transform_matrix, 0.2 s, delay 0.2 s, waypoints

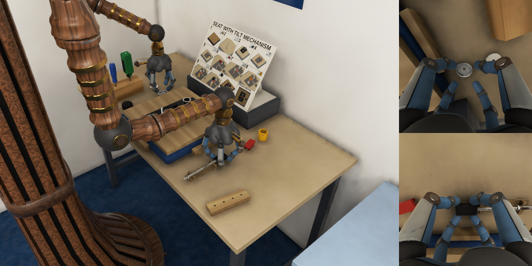R 527 -248 827, 0 0 -100, -69 72 0, 43, tips 0 -31 178, 30 -3 177, -3 32 177, -33 4 178. L 618 337 853, 0 0 -100, -43 90 0, 62, tips 0 41 179, 41 1 179, 0 -41 179, -40 0 179. Base. Camera -158 -1012 1772, 47 62 -62, 79 -61 -2
right matrix: -0.722 -0.691 0.002 0.527 -0.691 0.722 0.004 -0.248 -0.004 0.002 -1.000 0.827; gripper: 0.043; thumb: 0.000 -0.031 0.178; index: 0.030 -0.003 0.177; middle: -0.003 0.032 0.177; ring: -0.033 0.004 0.178
left matrix: -0.903 -0.429 0.001 0.618 -0.429 0.903 0.001 0.337 -0.002 0.000 -1.000 0.853; gripper: 0.062; thumb: 0.000 0.041 0.179; index: 0.041 0.001 0.179; middle: 0.000 -0.041 0.179; ring: -0.040 0.000 0.179
base: 0.000 0.000 0.000

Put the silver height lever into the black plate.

right matrix: -0.722 -0.692 0.001 0.527 -0.692 0.722 0.004 -0.247 -0.004 0.002 -1.000 0.833; gripper: 0.028; thumb: 0.000 -0.019 0.172; index: 0.015 0.003 0.171; middle: 0.003 0.015 0.170; ring: -0.014 -0.005 0.170
left matrix: -0.903 -0.429 0.001 0.618 -0.429 0.903 0.001 0.337 -0.001 0.000 -1.000 0.853; gripper: 0.061
